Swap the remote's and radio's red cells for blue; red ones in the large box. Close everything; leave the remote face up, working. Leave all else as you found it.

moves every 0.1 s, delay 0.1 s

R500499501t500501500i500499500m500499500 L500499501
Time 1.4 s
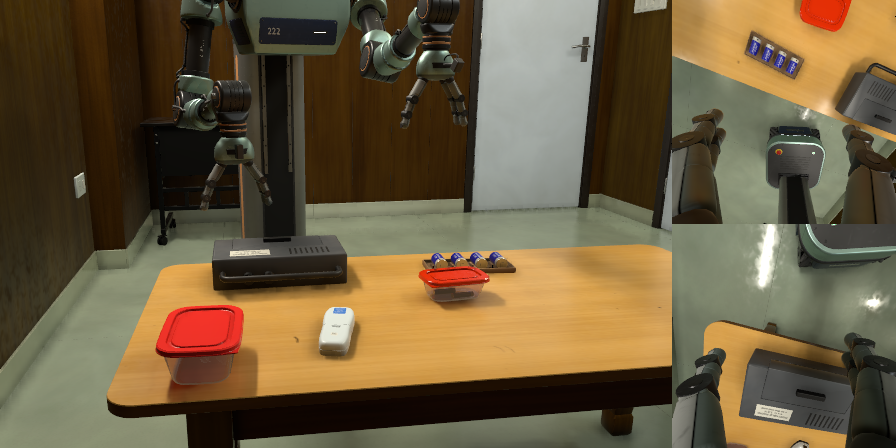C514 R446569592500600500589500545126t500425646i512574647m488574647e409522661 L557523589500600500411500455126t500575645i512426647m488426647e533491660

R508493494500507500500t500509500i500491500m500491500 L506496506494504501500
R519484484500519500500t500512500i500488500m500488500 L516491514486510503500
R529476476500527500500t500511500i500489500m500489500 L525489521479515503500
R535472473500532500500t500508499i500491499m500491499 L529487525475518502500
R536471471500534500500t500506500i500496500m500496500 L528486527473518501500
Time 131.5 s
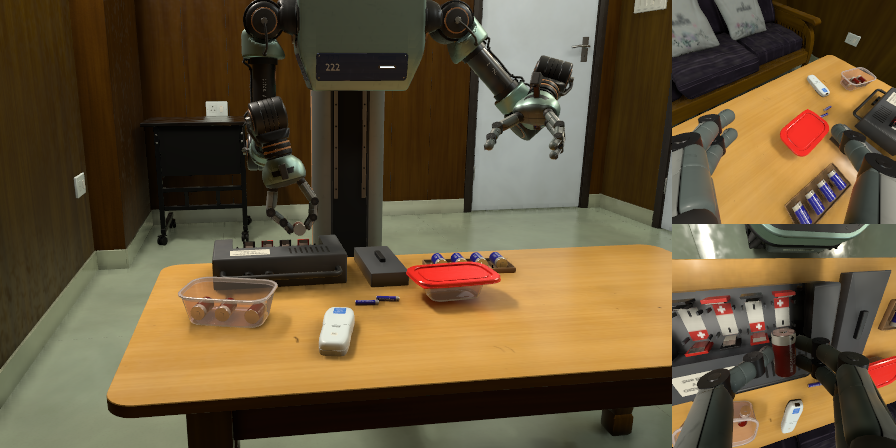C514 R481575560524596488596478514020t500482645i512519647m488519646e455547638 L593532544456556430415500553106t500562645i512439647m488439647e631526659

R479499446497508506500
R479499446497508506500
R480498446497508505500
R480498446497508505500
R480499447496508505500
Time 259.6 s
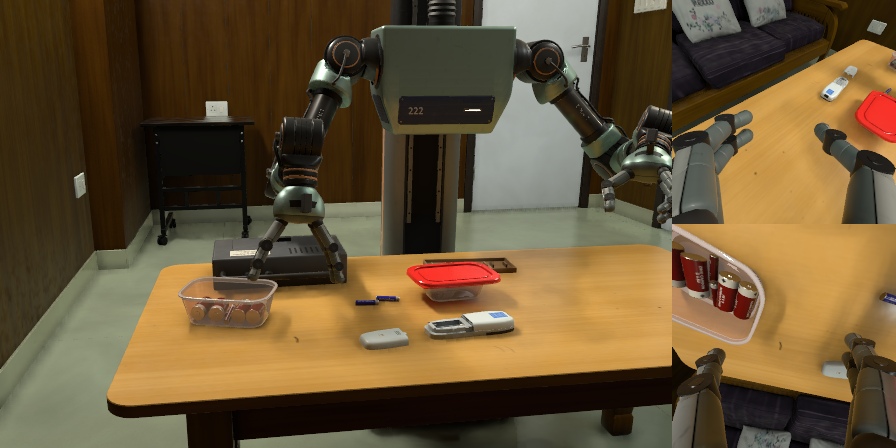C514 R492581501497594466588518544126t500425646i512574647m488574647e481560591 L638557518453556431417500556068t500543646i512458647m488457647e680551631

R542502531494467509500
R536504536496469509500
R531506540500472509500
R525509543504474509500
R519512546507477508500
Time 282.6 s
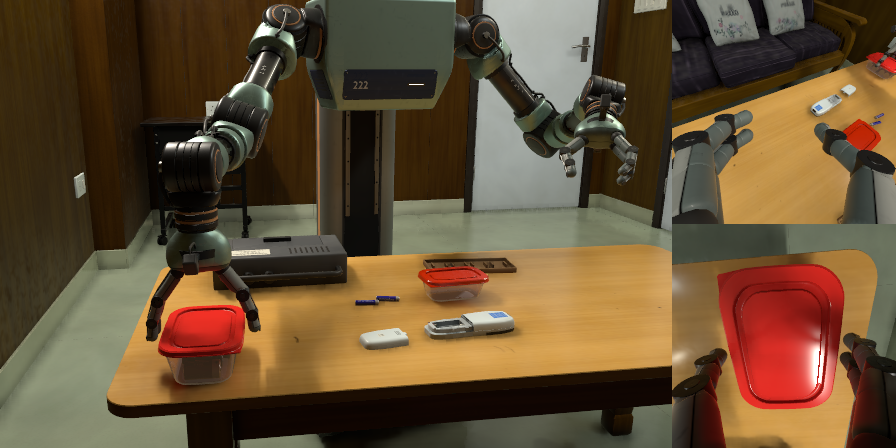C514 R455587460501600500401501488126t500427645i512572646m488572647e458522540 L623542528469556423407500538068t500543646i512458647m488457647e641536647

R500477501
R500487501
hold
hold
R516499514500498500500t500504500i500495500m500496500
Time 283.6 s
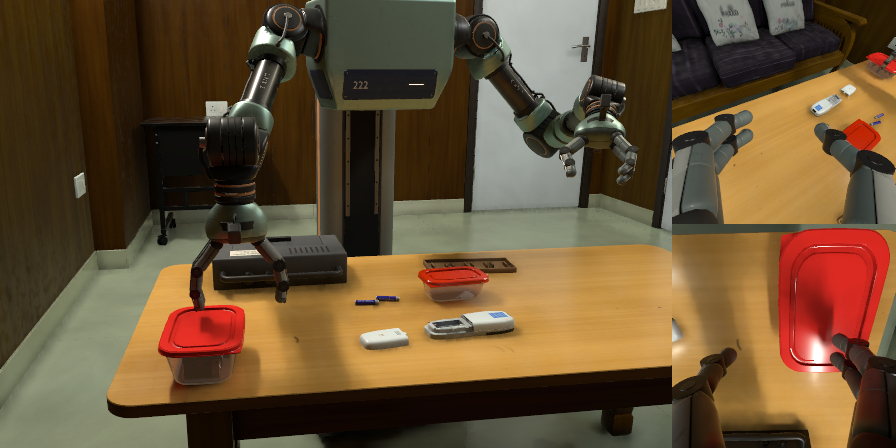C514 R471580474500600499402500481101t500440646i512557647m488558647e458537553 L623542528468556423407500538068t500543646i512458647m488457647e641536647

R539500536501495500500t500505500i500488500m500489500
R537502535500495500500t500507500i500488500m500489500
R537507534500495500500t500508500i500488500m500489500
R535513533501495500500t500509500i500495500m500489500
R534520532501495500500t500509500i500495500m500495500
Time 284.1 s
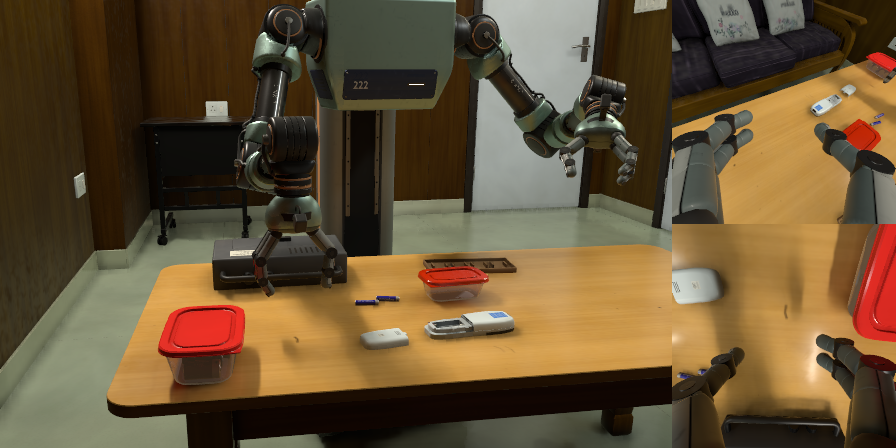C514 R490583492500600499404500472074t500449646i512539647m488541647e469548567 L623542528469556423407500538068t500543646i512458647m488457647e641536647

R531523530500496500500t500509500i500496500m500495500
R519515518500498500500t500509500
R507505507t500501500i500497500m500496500
Rt500511498i500489498m500489498
R499499500500500500500t500502500i500498500m500498500
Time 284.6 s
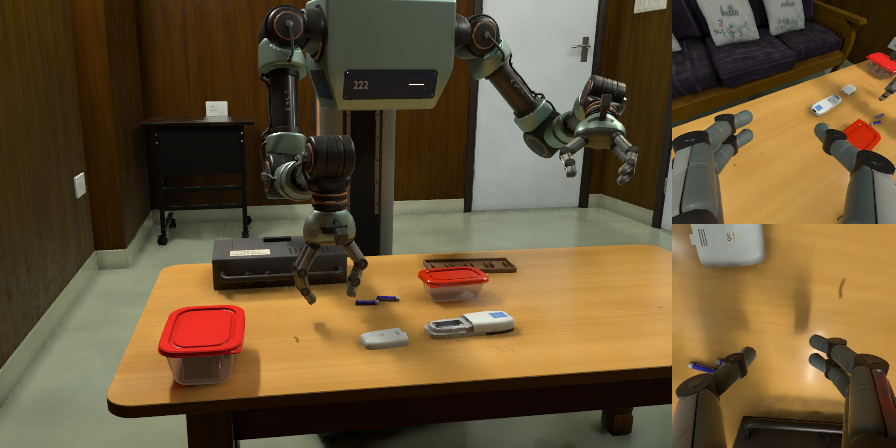C514 R500590502499600500405499468058t500460646i512535647m488535647e477552575 L623542528468556423407500538068t500543646i512458647m488457647e641536647

Rt500512498i500493499m500494499
Rt500499501i500505501m500505501 B500501500
Rt500499500 B500508496
B500522489
R501499501t500498500 B501539481
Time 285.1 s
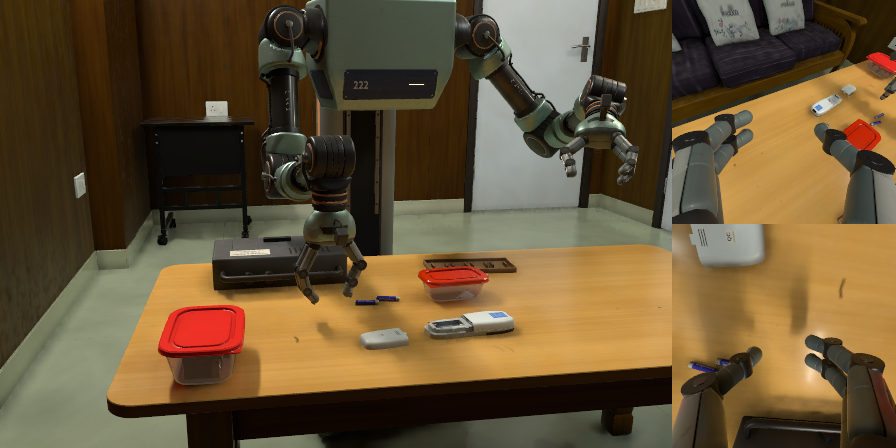C514 R501590502500600500405500468051t500465645i512533647m488533647e480552576 L623542527468556423408500539068t500543646i512458647m488457647e644536647

B501552475
B502558472
B502559471
B502553474
B501542479
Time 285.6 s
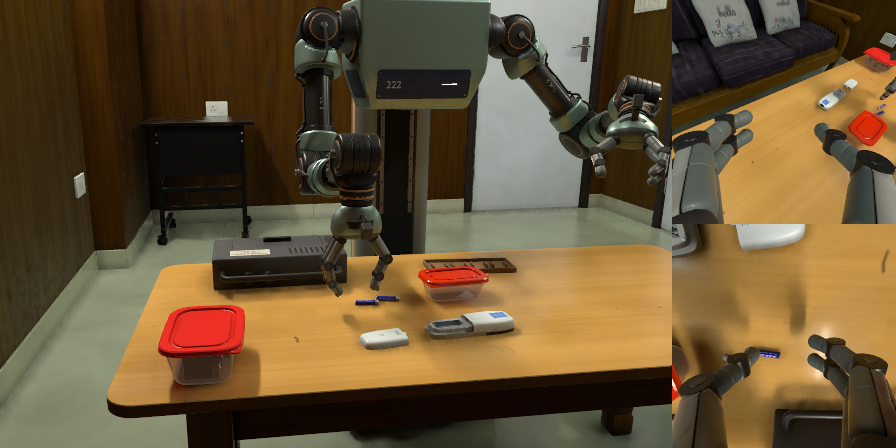C514 R515590512499600500403499477053t500464645i512534647m488534647e501552588 L640542526461556427412500547068t500543646i512458647m488457647e671536643

B500528486
hold
hold
hold
hold
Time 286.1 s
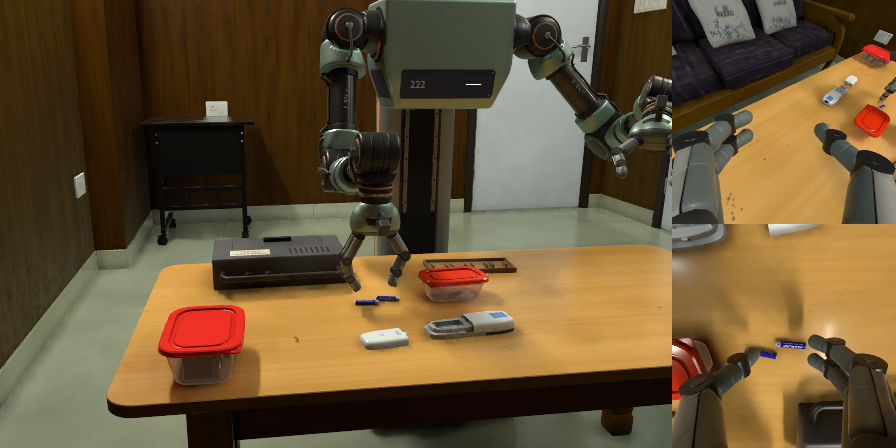C514 R520590515499600500402499480053t500464645i512534647m488534647e506552591 L644542525459556428413500550068t500543646i512458647m488457647e678537641

hold
hold
hold
R499501501
R496511502500497500500
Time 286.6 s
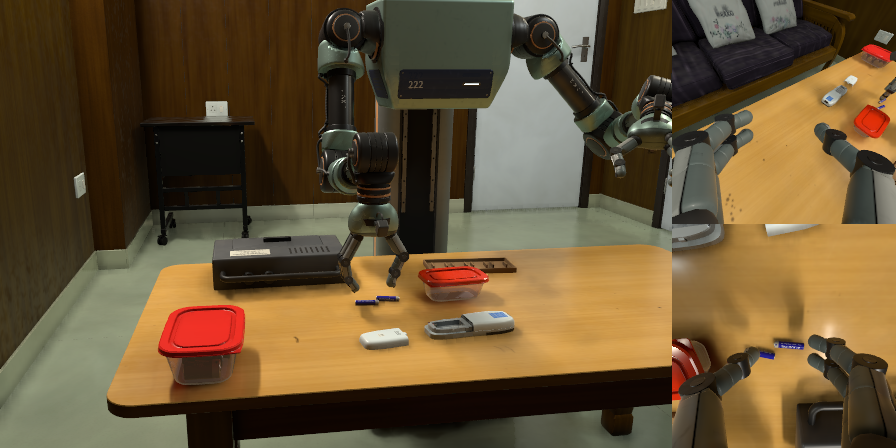C514 R520590515499600500402499480053t500464645i512534647m488534647e506552591 L645542525459556428413500550068t500543646i512458647m488457647e678536641

R494520503500495500500
R494517503500496500500
hold
hold
hold
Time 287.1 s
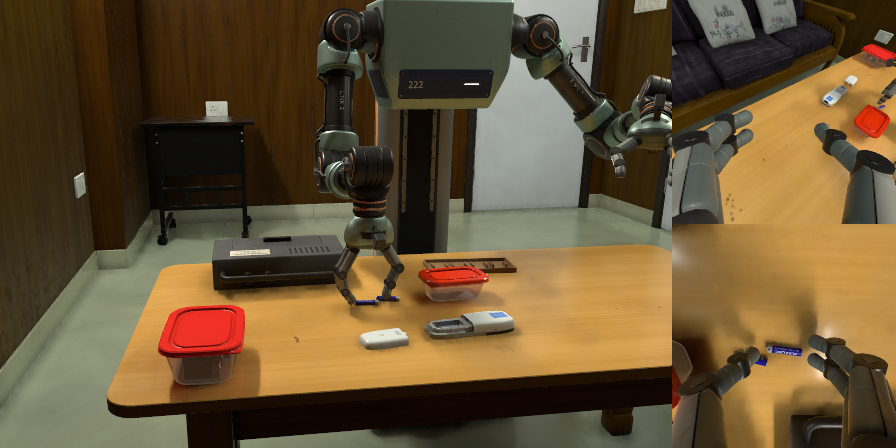C514 R518596516499600500403499476053t500464645i512534647m488534647e505552593 L645542525459556428413500550068t500543646i512458647m488457647e678536641

R500501501
R500503500
R500504500
R500504500
R500504501
R499504501
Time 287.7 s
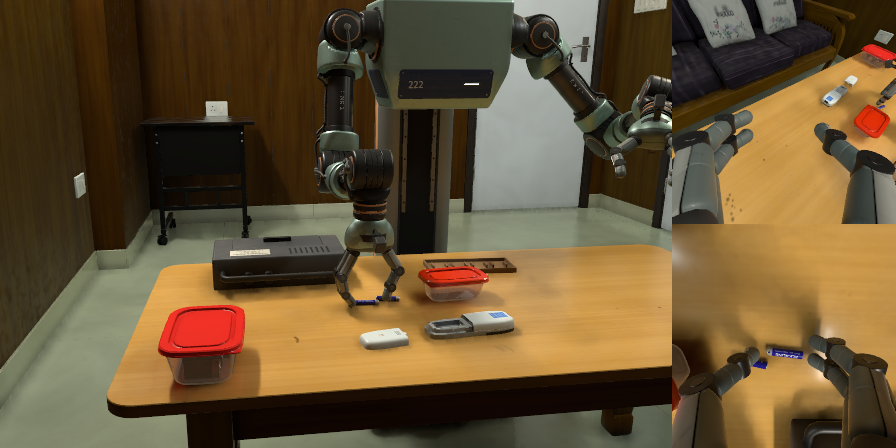C514 R518598516499600500403499476053t500464645i512534647m488534647e505553593 L645542525459556428413500550068t500543646i512458647m488457647e678536641

R499503501
hold
R500499500m500501500
hold
hold
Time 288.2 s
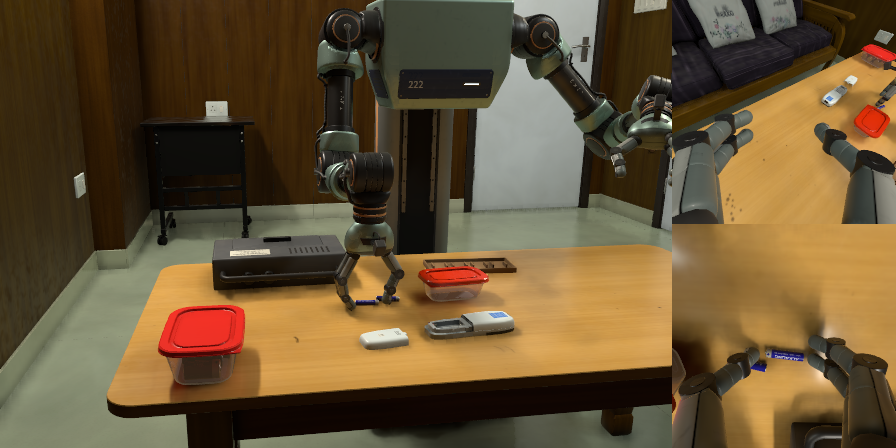C514 R518599516499600500403499476053t500464645i512534647m488535647e505553593 L645542525459556428413500550068t500543646i512458647m488457647e678536641

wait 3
Rt500504500i500496500m500496500
Rt500505500i500495500m500495500
Rt500505500i500495500m500495500
Rt500505500i500495500m500495500
Rt500505500i500495500m500495500
Rt500505500i500495500m500494500
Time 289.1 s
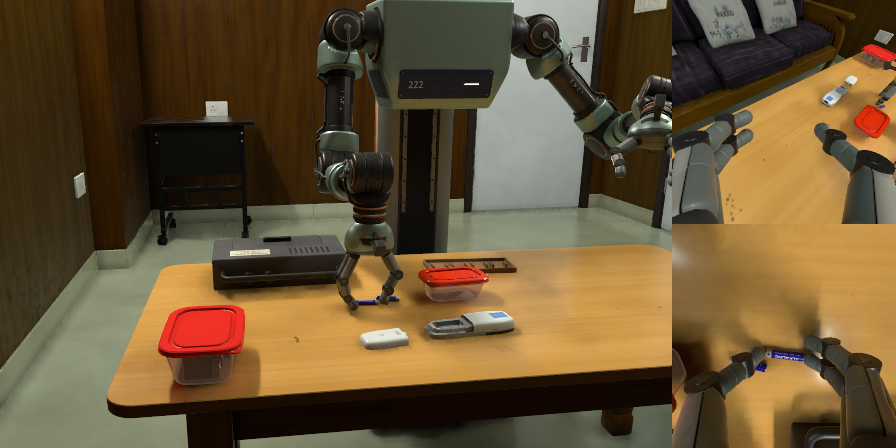C514 R518599516499600500403499476041t500471646i512528647m488529647e505553593 L645542525459556428413500550068t500543646i512458647m488457647e678536641

Rt500499500i500495500m500499500
Rt500499500i500495500
Ri500495500
Ri500495500
Ri500495500
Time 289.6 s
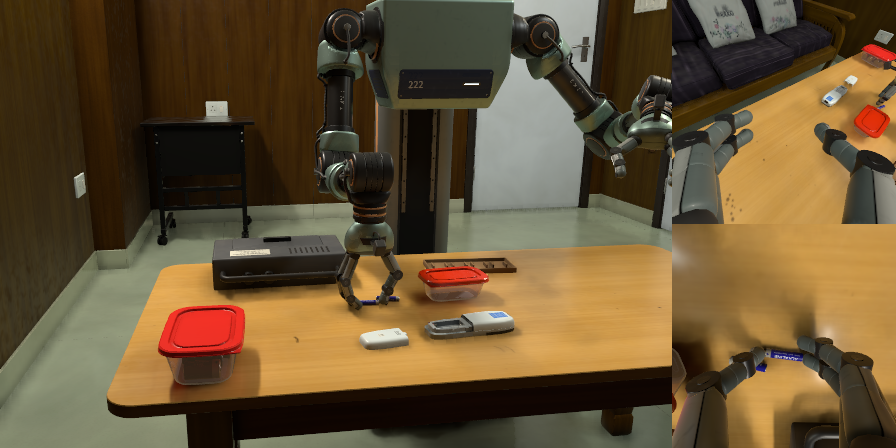C514 R518599516499600500403499476038t500470646i512521647m488528647e505553593 L645542525459556428413500550068t500543646i512458647m488457647e678536641

Ri500495500
Ri500495500
Ri500495500
Ri500495500
Ri500495500
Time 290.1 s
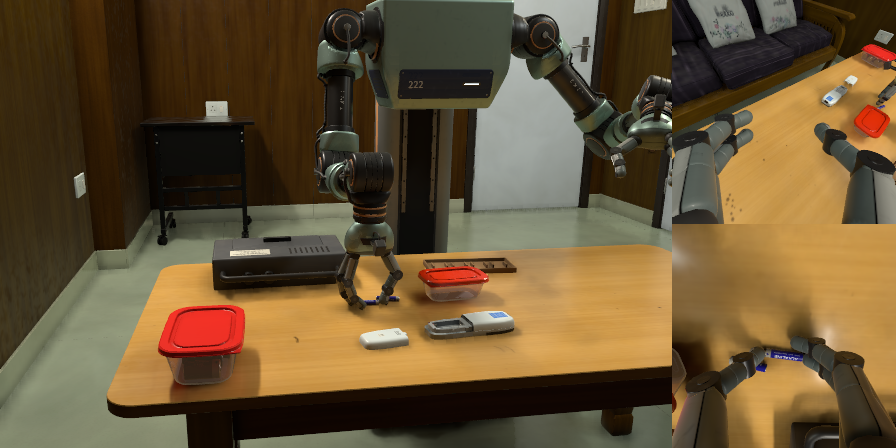C514 R518599516499600500403499476034t500470646i512514647m488528647e505553593 L645542525459556428413500550068t500543646i512458647m488457647e678536641

Ri500495500
Ri500494500
Ri500494500
Ri500494500
Rt500505499i500498499m500496499
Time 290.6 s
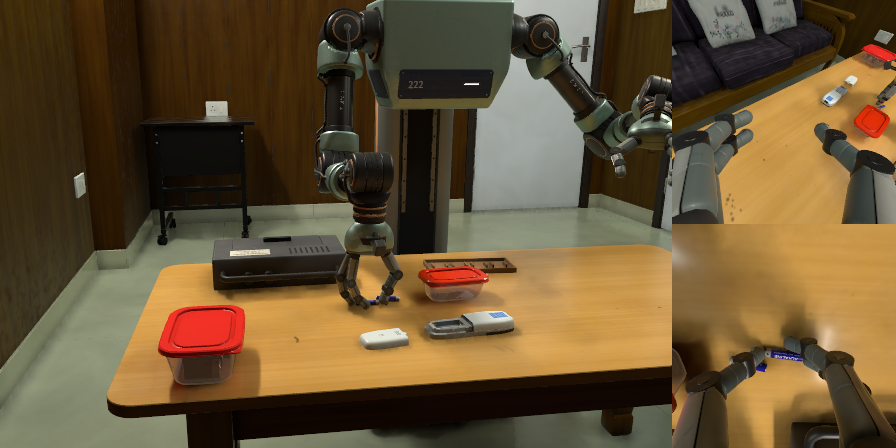C514 R518599516499600500403499476030t500470646i512506647m488528647e505553593 L645542525459556428413500550068t500543646i512458647m488457647e678536641

Rt500509498i500497497m500492498
Rt500512496i500495496m500490497
Rt500510497
Rt500510498m500488498
Rt500508498m500487497
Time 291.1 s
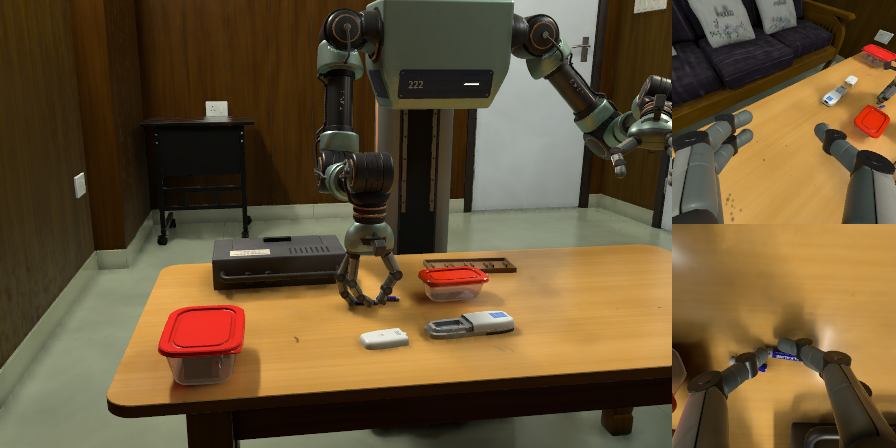C514 R518599516499600500403499476023t500474645i512500643m488529647e505553593 L645542525459556428413500550068t500543646i512458647m488457647e678536641

Ri500499500
R499498501t500508498
R500493500
R501488499500497500500
R507487495500484500500
R511489491500470500500
R514491489500462500500
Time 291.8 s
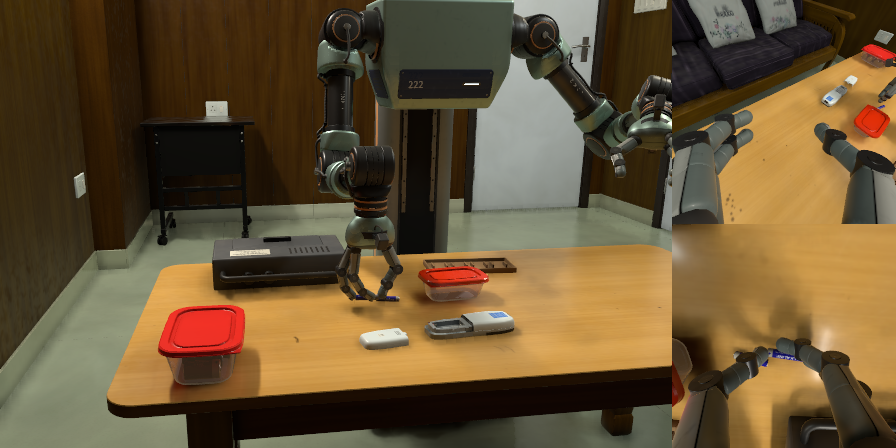C514 R520595515499600500407499463023t500474645i512500643m488529647e507552591 L645542525459556428413500550068t500543646i512458647m488457647e678536641

R516491488500460500500
R516492488500460500500
R516492487500459500500
R515493488500460500500
R516492488500460500500
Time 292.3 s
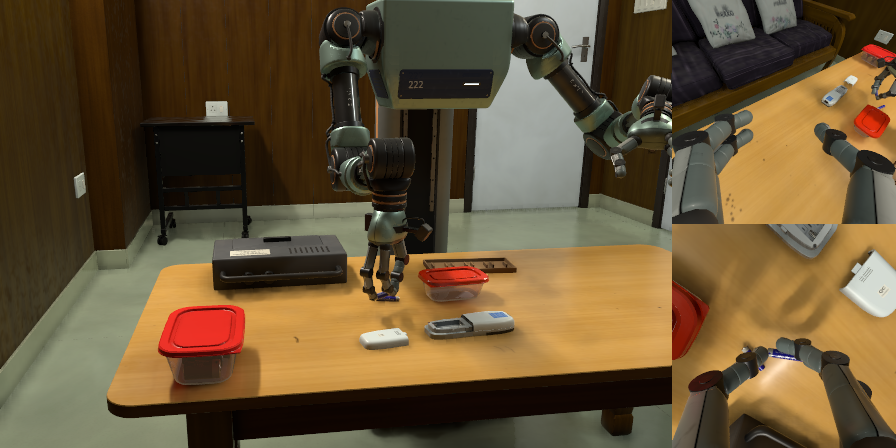C514 R528591508499600500454499411023t500474645i512500643m488529647e515548584 L645542525459556428413500550068t500543646i512458647m488457647e678536641

R515492488500459500500
R515492487500459500500
R515492487500459500500
R516492487500459500500
R516492488500459500500
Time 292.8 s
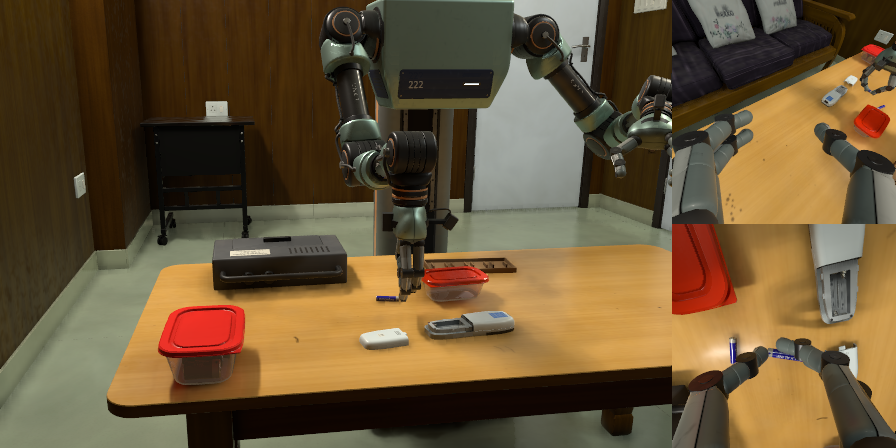C514 R536588501499600500523500403023t500474645i512500643m488529647e521543577 L645542525459556428413500550068t500543646i512458647m488457647e678536641

R516492488500459500500
R515492488500459499500
R516492487500459499500
R515492487500460500500
R515492488499460500500
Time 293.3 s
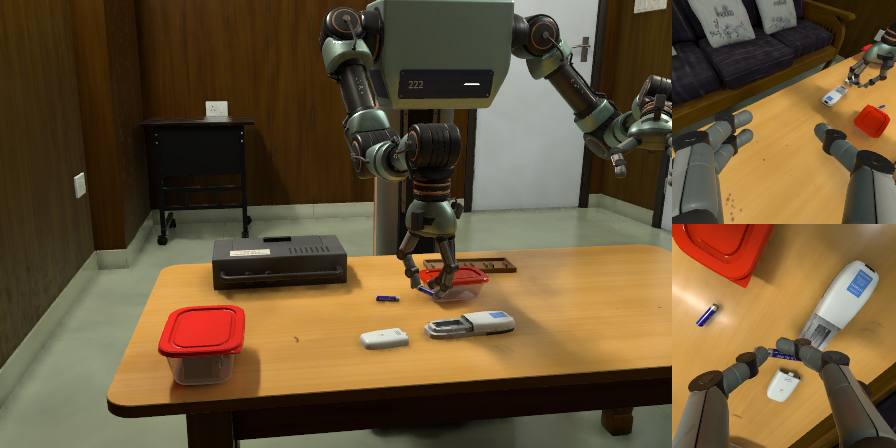C514 R544584495500600500582500442023t500474645i512500643m488529647e526537570 L645542525459556428413500550068t500543646i512458647m488457647e678536641

R515492488499459500500
R515492488500459500500
R516491487500459500500
R516492487500459499500
R516492488500459499500
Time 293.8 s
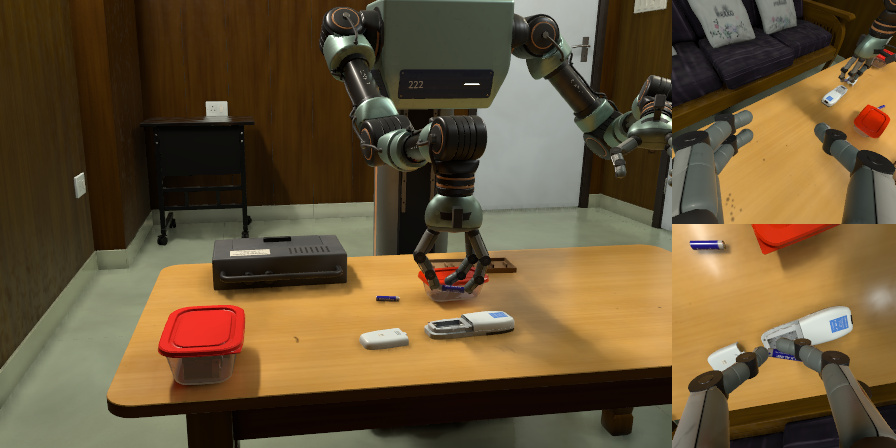C514 R552580488500600500599500511023t500474645i512500643m488529647e531529563 L645542525459556428413500550068t500543646i512458647m488457647e678536641

R514492489499462500500
R509494493499475500500
hold
hold
hold
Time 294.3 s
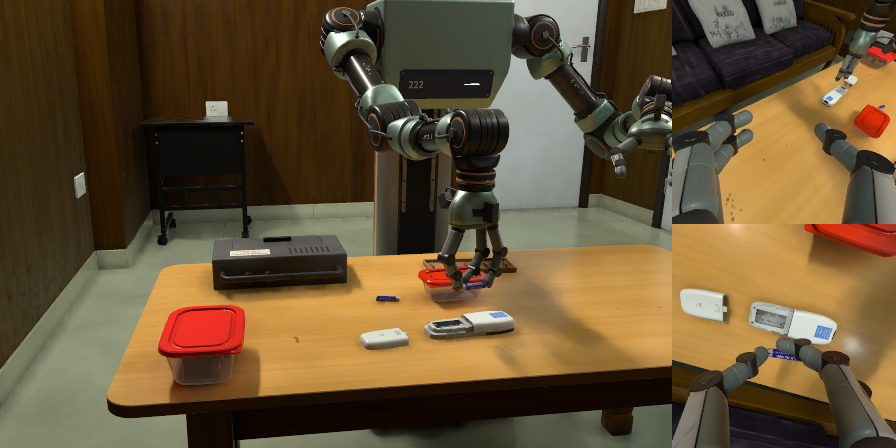C514 R557578484500600500586500552023t500474645i512500643m488529647e533524560 L645542525459556428413500550068t500543646i512458647m488457647e678536642

R499499501500500500500
hold
B500502495
B500505483
B500510471
B500511468
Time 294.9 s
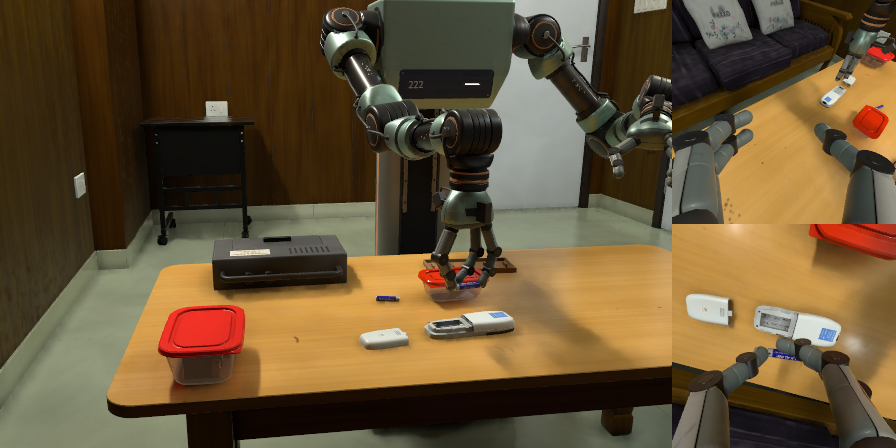C514 R552578485500600500588500548023t500474645i512500643m488529647e531524562 L641542522456556430415500553068t500543646i512458647m488457647e679536637

B500507479
hold
hold
hold
hold
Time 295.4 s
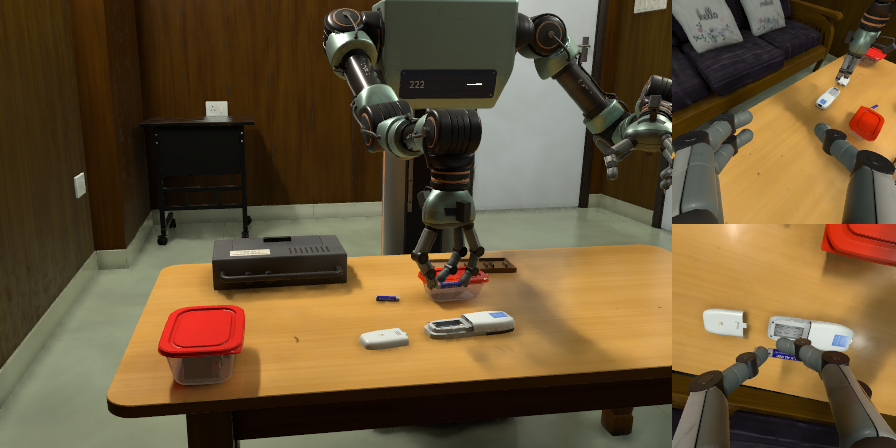C514 R548578486500600500590500545023t500474645i512500643m488529647e529524563 L638542520453556431417500556068t500543646i512458647m488457647e681536633

hold
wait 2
R499502501e500502499 L499502501e499505499
R499510501e500510499 L499510501e499512499
R499518501e500518499 L499518501e498520499
R499522501e500521499 L500521500e499523499
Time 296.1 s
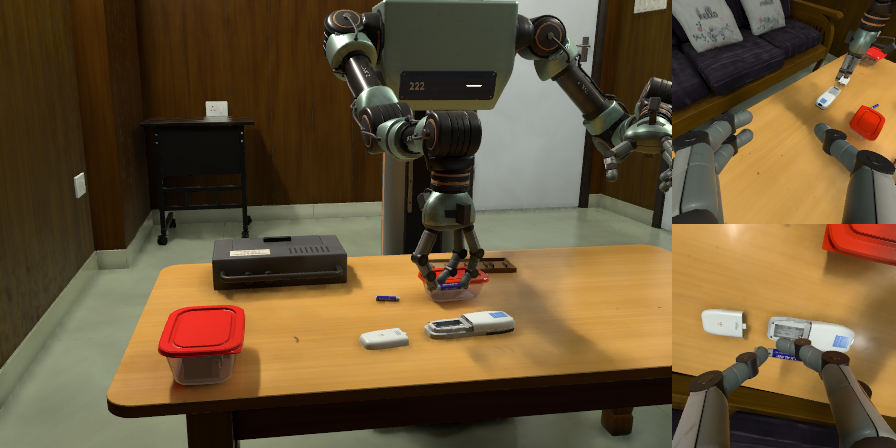C514 R548581486500600500589500545023t500474645i512500643m488529647e529528563 L638545520453556431417500556068t500543646i512458647m488457647e680540633

R500520500e500520499 L500519500e500522498
R500512500e500513499 L500511501e500515498
L499504501
hold
hold
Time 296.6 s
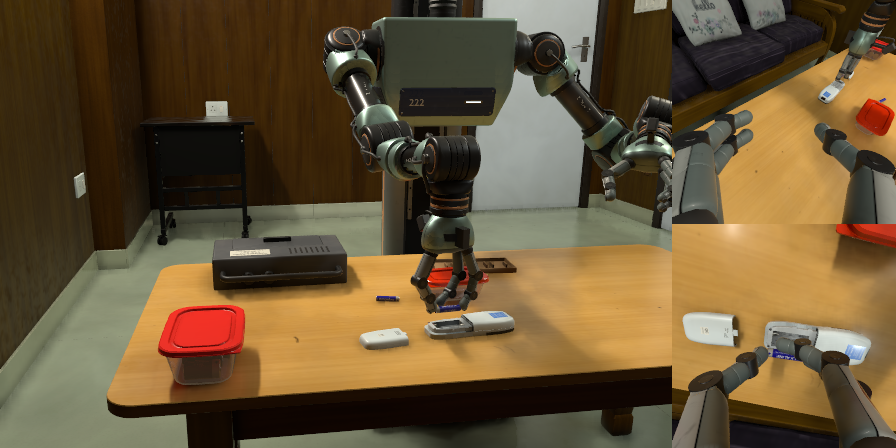C514 R548588485500600500590500545023t500474645i512500643m488529647e530534563 L638552520453556431417500556068t500543646i512458647m488457647e681546633

hold
R498500501 L485512493500507499500
R497499502 L469525485499515499500
L457532480498519499500
L457531481498520499500
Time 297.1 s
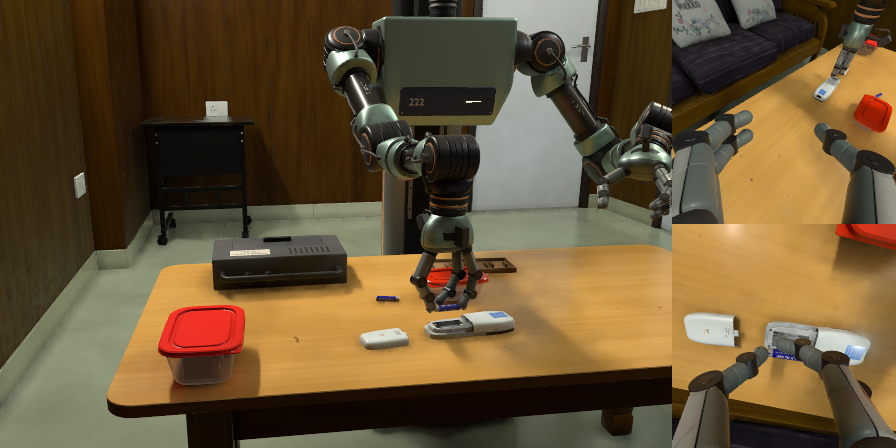C514 R547588486500600500590500545023t500474645i512500643m488529647e529534563 L630559516445555438426501567068t500543646i512458647m488457647e664557624

L457531481497520500500
L457533480496520502500
L458533481495519502500
L458532481494518503500
L458532481492517504500
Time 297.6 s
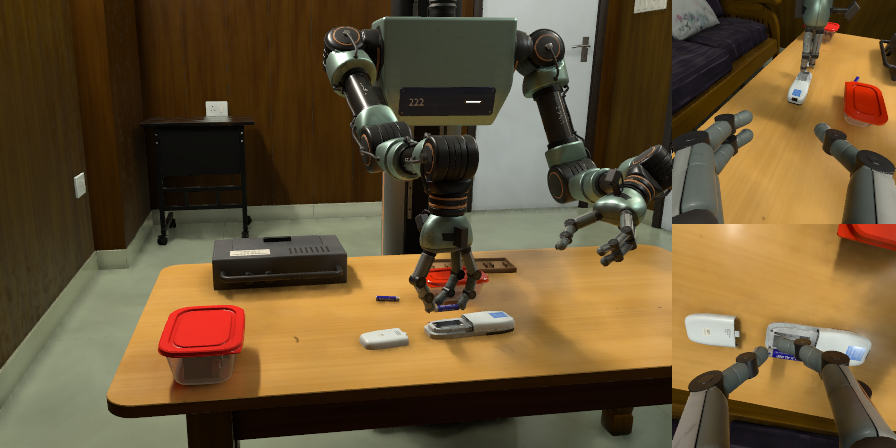C514 R547588486500600500590500545023t500474645i512500643m488529647e529534563 L608576506425550457453505588068t500543646i512458647m488457647e641560607

L460531481492517505500
L466527484493514504500
L471522487493511504500
L475521489494509504500
L480516491495507503500
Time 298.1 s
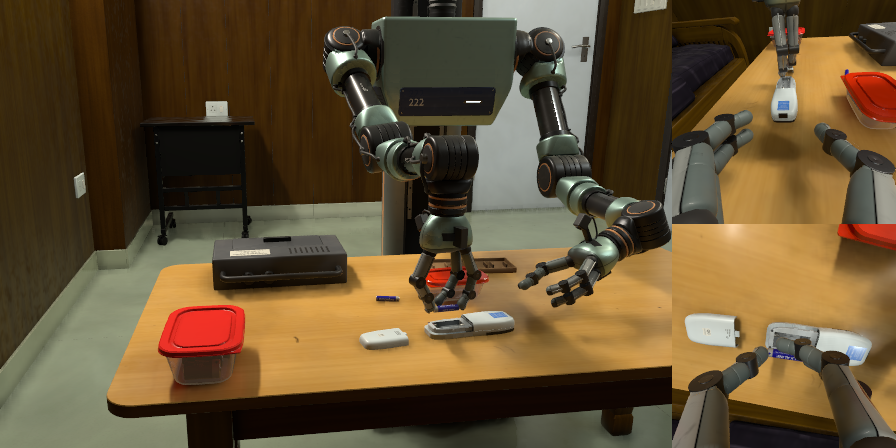C514 R547588486500600500590500545023t500474645i512500643m488529647e529534563 L589590498412538472476514596068t500543646i512458647m488457647e632552590

L488508495497504501500
hold
hold
hold
hold
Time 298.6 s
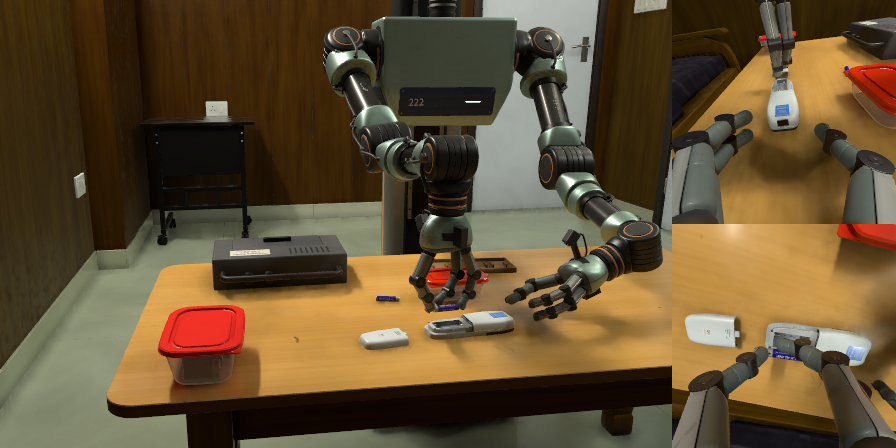C514 R547588486500600500590500545023t500474645i512500643m488529647e529534563 L585593496410536476480517597068t500543646i512458647m488457647e631549586

L491503498500499500500
Rm500486496 L481506496500497500500
L475508494500496500500
L477508495
L481506495500498500500
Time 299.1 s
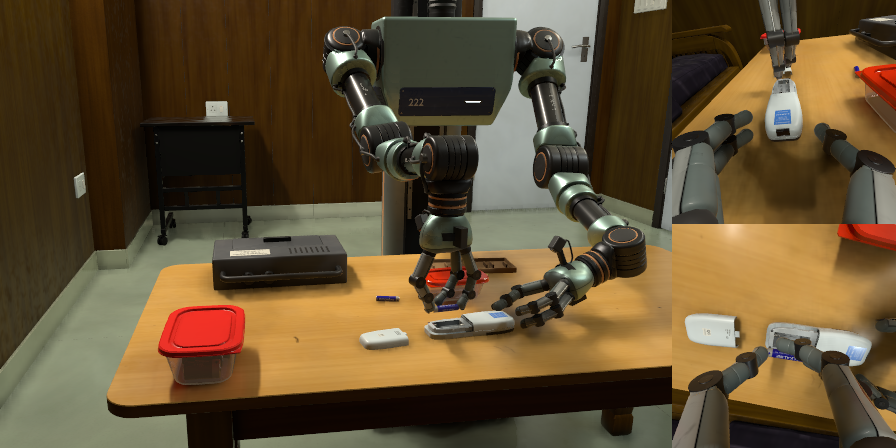C514 R547588486500600500590500545023t500474645i512500643m488528646e529534563 L577597493411536472477517596068t500543646i512458647m488457647e626548584

L486504497
L492501498
hold
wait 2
Lt500495500i500505500m500505500
hold
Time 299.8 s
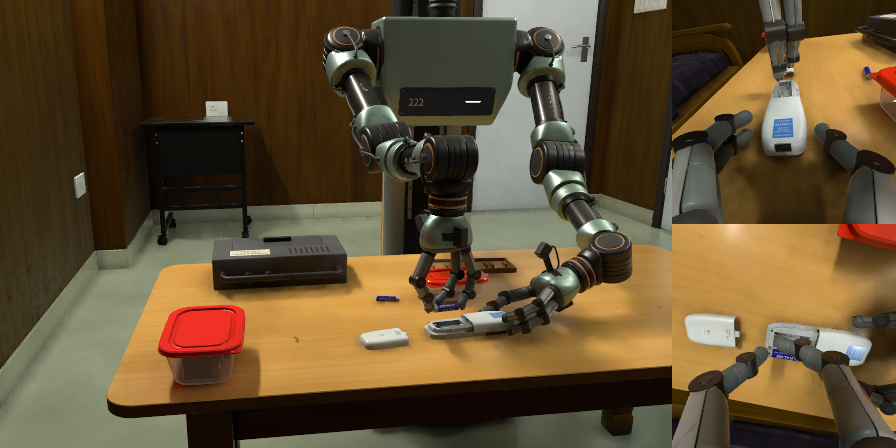C514 R547588486500600500590500545023t500474645i512500643m488528646e529534563 L573598492411536471476517596068t500543646i512458647m488458647e624546582

Lt500495500i500505500m500505500
Lt500495500i500505500m500505500
Lt500495500i500505500m500505500
Lt500495500i500505500m500505500
Lt500495500i500505500m500505500
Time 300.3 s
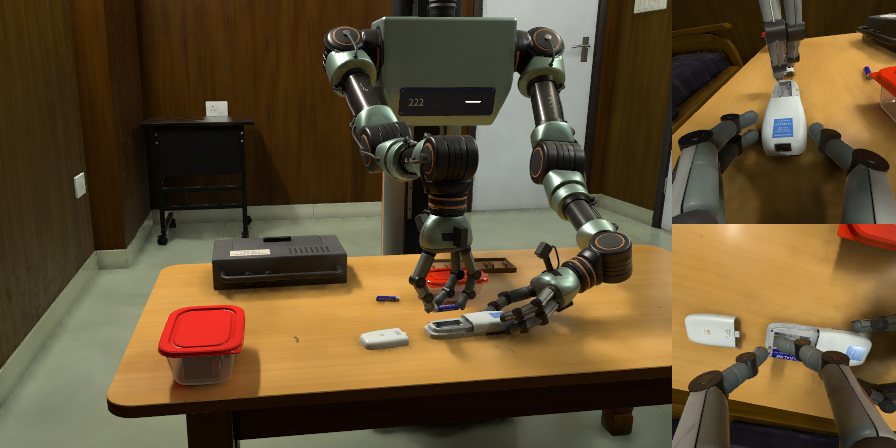C514 R547588486500600500590500545023t500474645i512500643m488528646e529534563 L573598492411536471476517596052t500535646i512465647m488465647e624546582

Lt500495500i500505500m500505500
Lt500495500i500505500m500505500
Lt500500499i500505500m500501500
Lt500501500i500505500
Li500505500
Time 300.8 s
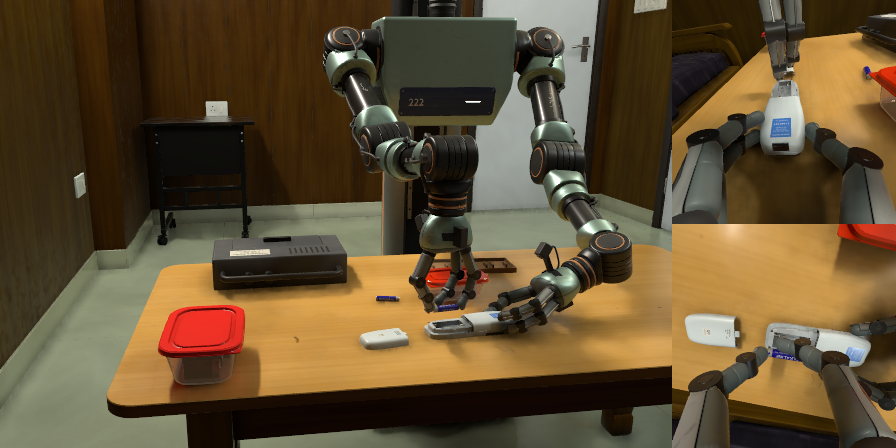C514 R547588486500600500590500545023t500474645i512500643m488528646e529534563 L573598492411536471476517596045t500532646i512472647m488467647e624546582

Li500505500
Li500505500
Li500505500
Li500505500
Li500505500
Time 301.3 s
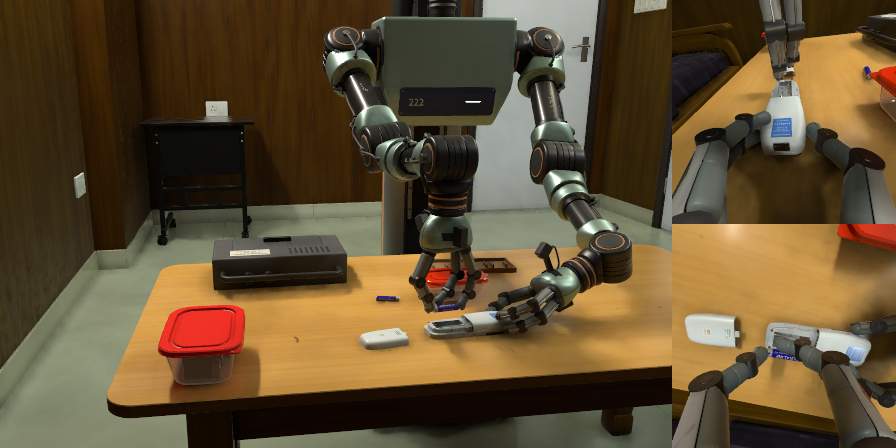C514 R547588486500600500590500545023t500474645i512500643m488528646e529534563 L573598492411536471476517596042t500533646i512479647m488468647e624546582

Li500505500
Li500505500
Li500506500
Li500506500
Li500507499
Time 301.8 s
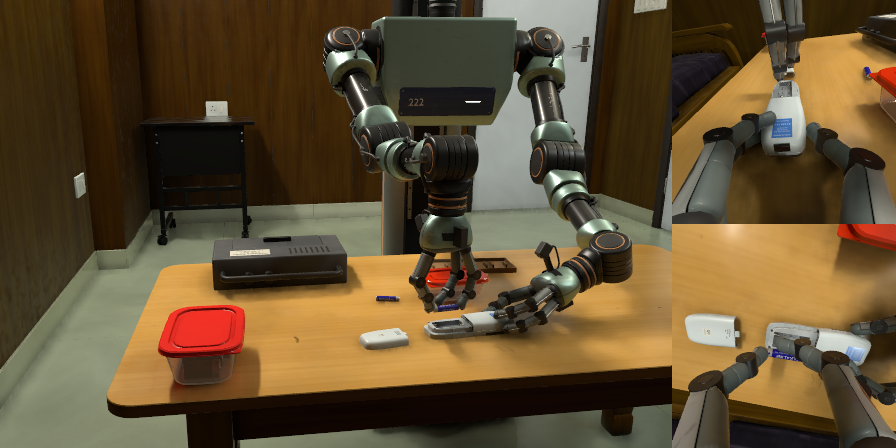C514 R547588486500600500590500545023t500474645i512500643m488528646e529534563 L573598492411535471476517596040t500533646i512485648m488468647e624546582

Li500507499
Li500508499
hold
Li500508499
Lt500494498i500506497m500504499
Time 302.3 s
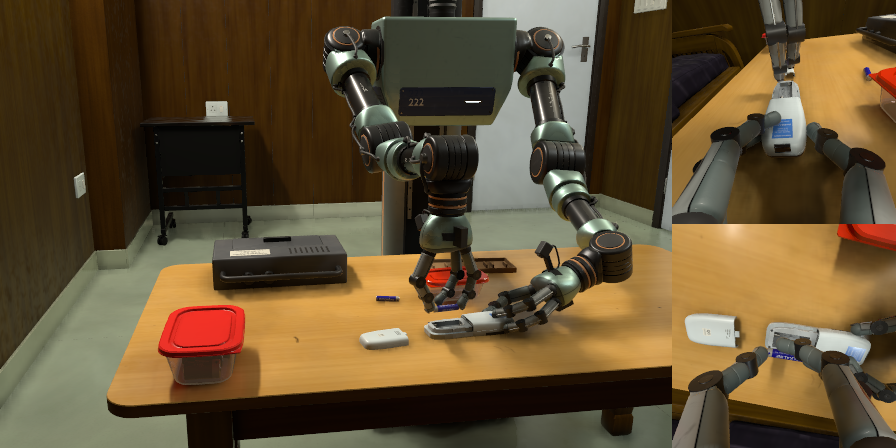C514 R547588486500600500590500545023t500474645i512500643m488528646e529534563 L573597492411535471476517595038t500533646i512489648m488468647e624546582

Lt500483496i500513494m500512497
Lt500474492i500519490m500520495
Lt500472490i500519490m500522494
Lt500473490i500514493m500524493
Li500506498m500527492
